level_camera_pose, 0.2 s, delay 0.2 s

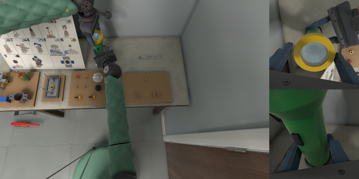R -181 740 483, -43 35 83, 89 0 46, 49. L -181 619 482, 1 100 0, -20 0 -98, 84. Camera 789, 2 95 31, 100 -2 0
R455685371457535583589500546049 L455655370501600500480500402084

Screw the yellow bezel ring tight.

R455685371457535583589500546036 L455655370500600501507501400067
